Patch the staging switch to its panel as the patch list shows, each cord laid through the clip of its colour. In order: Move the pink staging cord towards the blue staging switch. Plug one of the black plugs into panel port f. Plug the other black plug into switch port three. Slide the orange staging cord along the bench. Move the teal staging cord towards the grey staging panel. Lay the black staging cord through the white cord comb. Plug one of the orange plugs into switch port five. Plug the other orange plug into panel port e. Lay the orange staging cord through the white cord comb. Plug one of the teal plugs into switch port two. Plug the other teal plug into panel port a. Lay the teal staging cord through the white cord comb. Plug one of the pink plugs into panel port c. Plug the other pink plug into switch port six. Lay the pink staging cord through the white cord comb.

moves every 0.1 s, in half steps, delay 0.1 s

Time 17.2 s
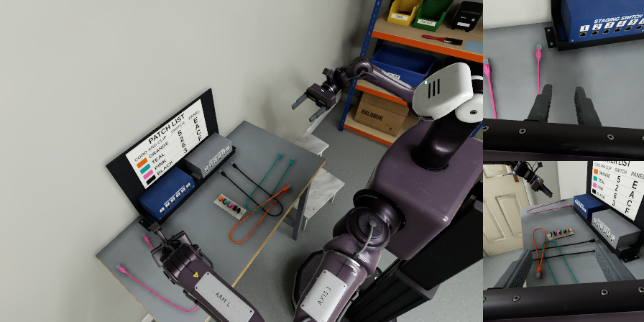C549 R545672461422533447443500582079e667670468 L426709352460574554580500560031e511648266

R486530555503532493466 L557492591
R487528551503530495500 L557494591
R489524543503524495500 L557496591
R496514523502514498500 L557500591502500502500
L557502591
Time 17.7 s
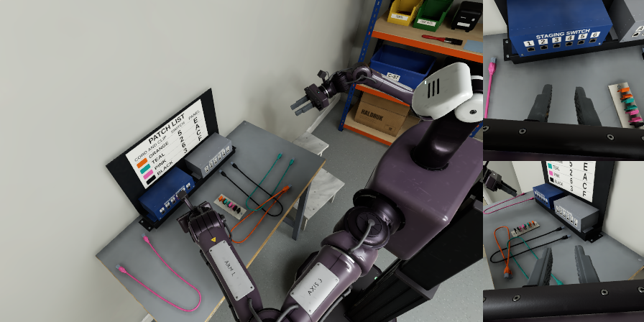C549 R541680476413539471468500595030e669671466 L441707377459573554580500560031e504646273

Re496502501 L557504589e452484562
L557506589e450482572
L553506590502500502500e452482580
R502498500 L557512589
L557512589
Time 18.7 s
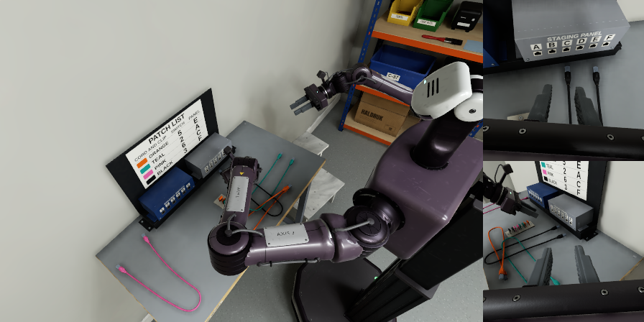C549 R540681477412539472470500595030e669672466 L472714428458572556580500560031e484641317

L543512567
L531508547
L516502521
L505500503
hold
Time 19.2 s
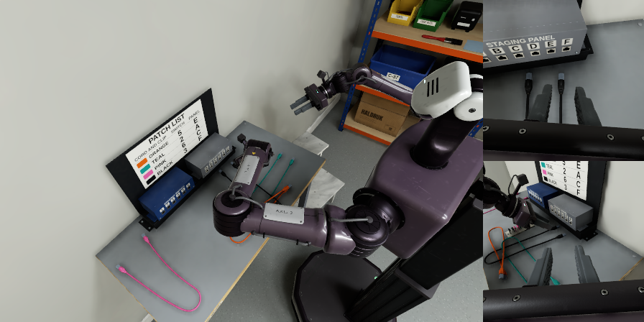C549 R541681477412539472470500595030e669672466 L482717444458572556580500560031e485643336

hold
hold
hold
R501498496 L499498496
L499498494
hold
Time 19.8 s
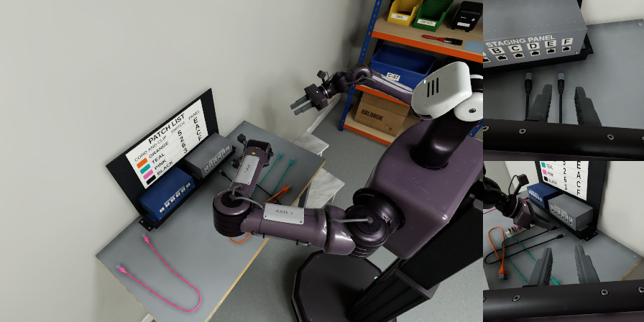C549 R541681477412539472470500595030e669672466 L482717444458571556580500560031e485643336

R501498496
L500500498
hold
L496510501500500502500
L492526510502498502500
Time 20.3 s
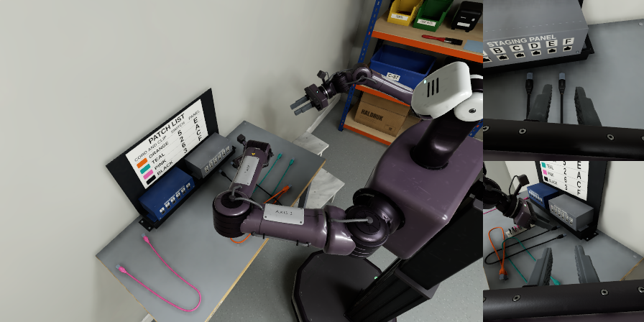C549 R541680477412539472470500595030e669672466 L482717444458571556580500560031e485643336

L485546519502494500500
L478558524500492500500
L480556522500494502500
L485544517502496502500e508516531
L490532510e509510525
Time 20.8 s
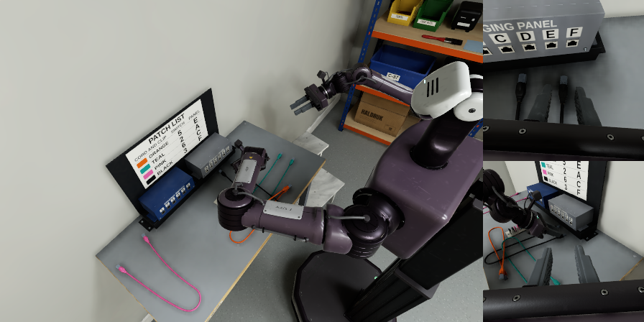C549 R541681477412539472470500595030e669672466 L477731450455571554577500564031e487650343

L493524505e507514517
L496518503
hold
hold
L500500498500498500469
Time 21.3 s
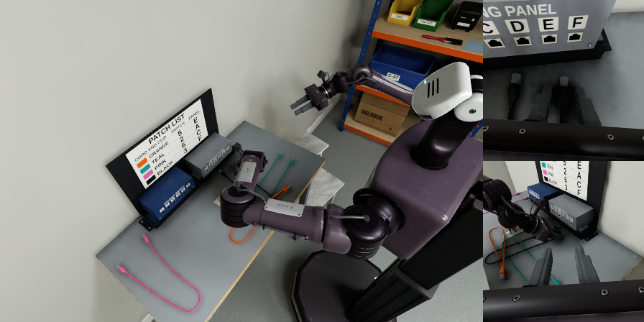C549 R541680477412539472470500595030e669672466 L476736452454570555577500564031e488652347

hold
L500500498500500500500
hold
hold
hold
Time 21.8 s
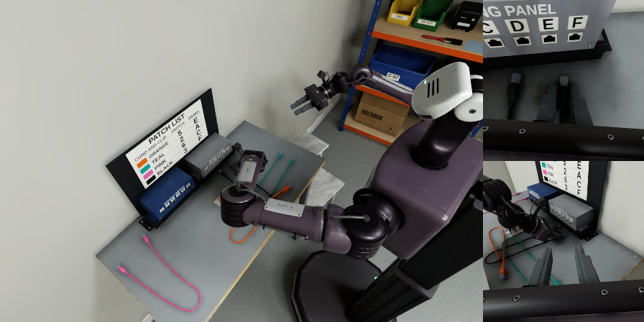C549 R541680477412539472470500595030e669672466 L476736452454570555576500564014e488652347

hold
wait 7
L508486490
L521468482502500502500
L534448475505500503500
L540438472505498505500
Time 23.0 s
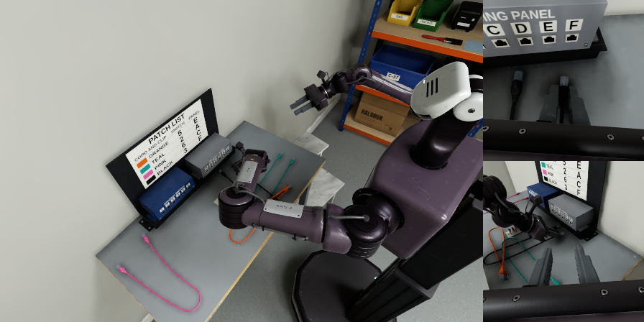C549 R541681477412539472470500595030e669672466 L479732449454569555577500564013e487650345

L530430486510496508500
L515436503515494514500
L494458523517492517500
L479486532517492517500
L478514524512494510500
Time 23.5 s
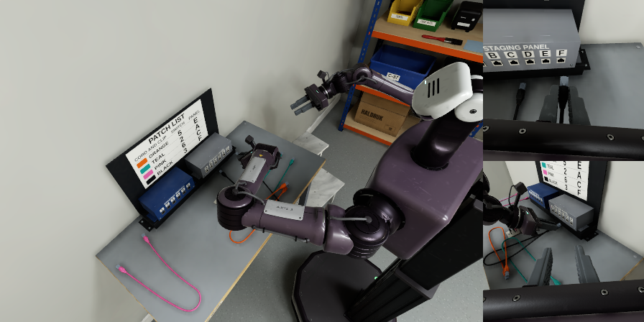C549 R541680477412539472470500595030e669672466 L482717450443556560573500568013e486647343

L484526513
L492518503502500502500
hold
hold
hold
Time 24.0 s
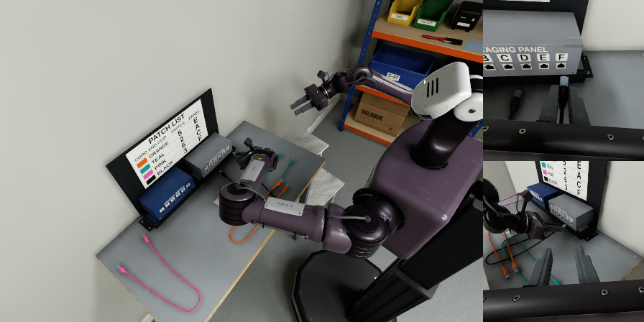C549 R541680477412539472470500595030e669672466 L479721453440552561572500570013e487649346

hold
L487502508500500498500
L475506517497498496500
L476506515
L484502511e507496517
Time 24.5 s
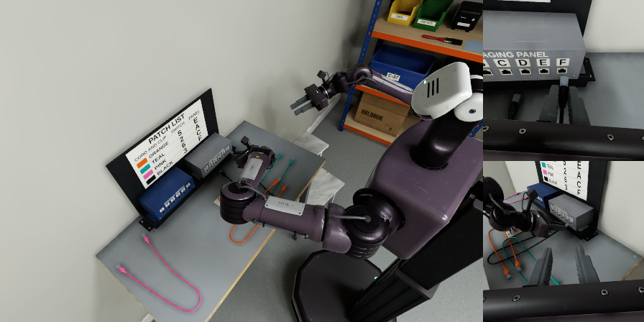C549 R541680477412539472470500595030e669672466 L476722456441554560571500570013e488649348

L489500506
L492498503
L494498501
L496498501
L496500499
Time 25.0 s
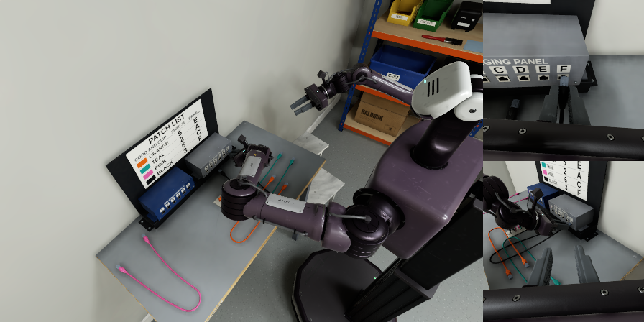C549 R541680477412539472470500595030e669672466 L474723458441554560571500570013e489648350

L496504499
L493506497
hold
L493502495500500500500
L491500494498500498500
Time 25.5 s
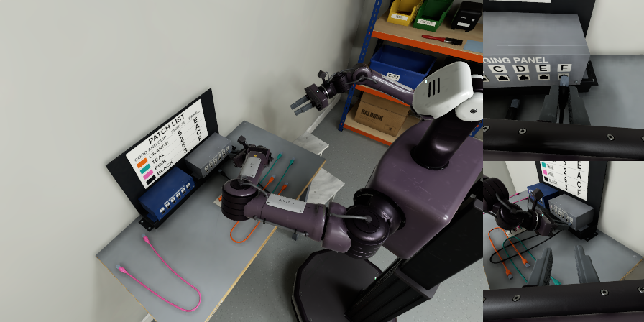C549 R541680477412538472470500595030e669672466 L473723458441553560571500570013e489649350

L491498498492494491500
L494494501485486484500
L496490503482480479500
L497490505482480479500
L495490505489486486500
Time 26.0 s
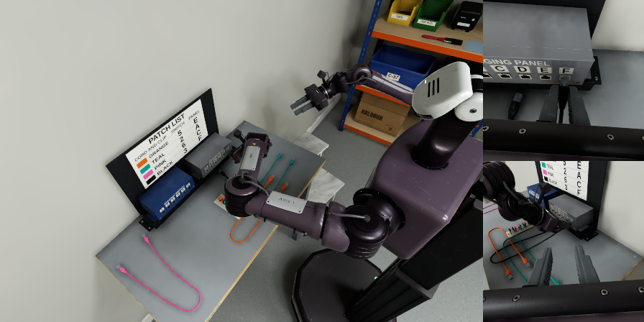C549 R541680477412539472470500595030e669672466 L473723458444568547564500577013e490651354

L495492505497494492500
hold
hold
hold
hold
L492494503
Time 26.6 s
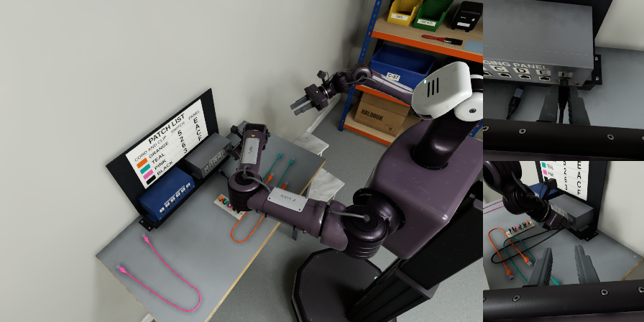C549 R541680477412539472470500595030e669672466 L473722459446573542561500579013e493651358

L489494506
L485492509
L480492512
L478492514503500504500
L474492515
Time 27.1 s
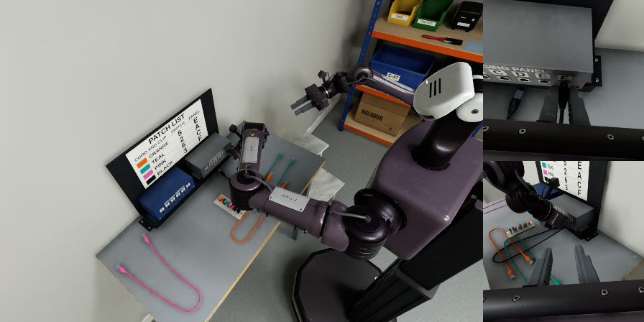C549 R541680476412538472470500595030e669672466 L471722460447574541561500579013e493651359

L474492515
L474492515
L475492517
L476492515
L485492507
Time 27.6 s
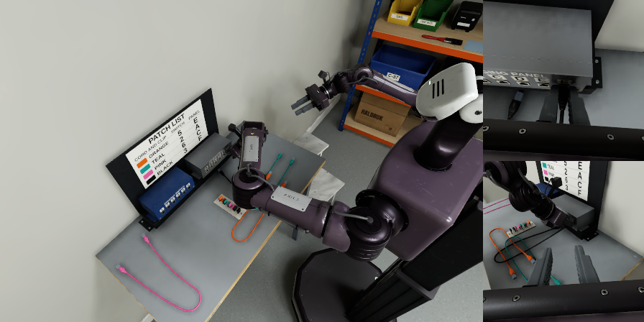C549 R541680476412538472470500595030e669672466 L471722460447575540562501579013e494651361

L494494501
L498494498
hold
hold
hold
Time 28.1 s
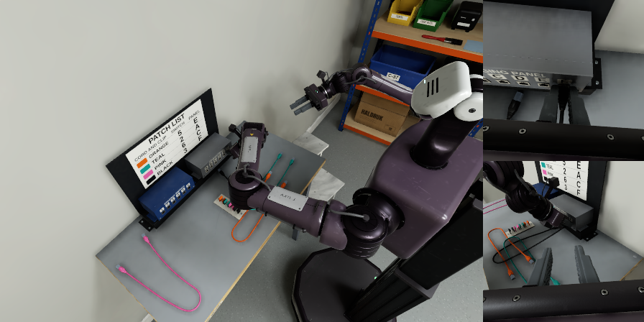C549 R541680477412539472470500595030e669672466 L471722460446573541561500579013e493651359

L501498496500500500500
hold
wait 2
L501498496500500500510
L501498496500500500507
hold
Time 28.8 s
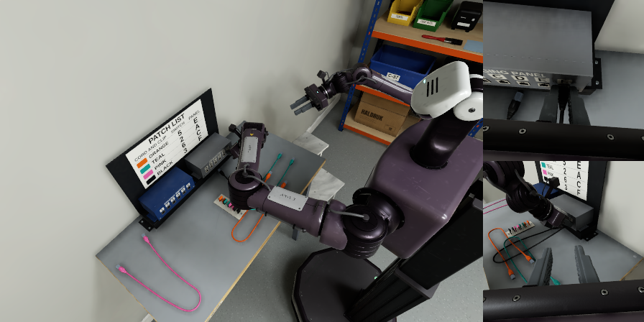C549 R541680477412539472470500595030e670672466 L471722460446573541561501579013e493651359

hold
hold
hold
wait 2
L502498498
L505484493502500502500
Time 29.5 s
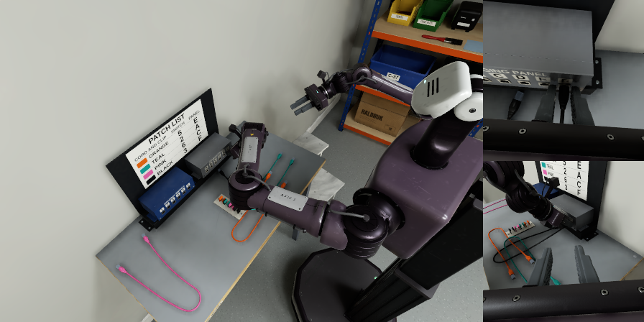C549 R541680477412539472470500595030e669672466 L471722460446573541561501579020e493651359

L512468488502500502510
L515456471502502502500
L514452455502508500500
L501464437502514500500
L484484422500520502500
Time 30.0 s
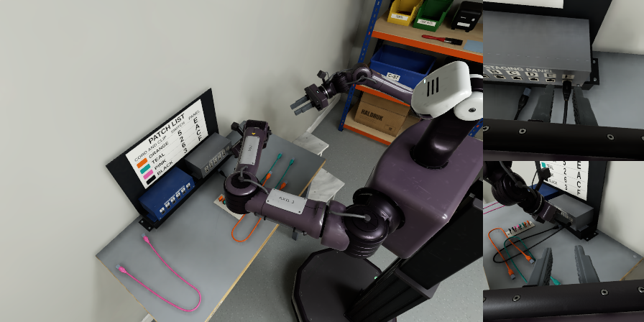C549 R541680477412538472470500595030e669672466 L474714455447572544563500577030e490647352

L477506421500522502500
L478522427502522500500
L483526442502518500500
L488522457500512502500
L496512476500506502500
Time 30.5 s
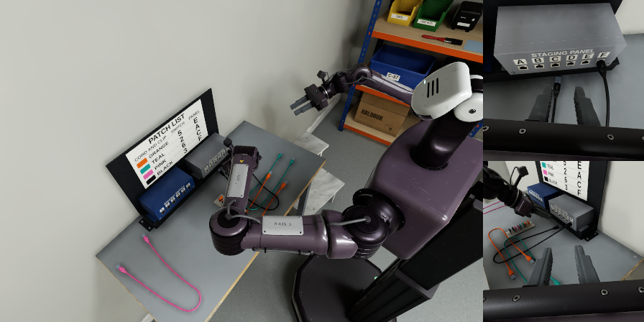C549 R541680476412539472470500595030e669672466 L469716436455571554577500564030e484647325

hold
hold
L500500498
L500500498
L495514505
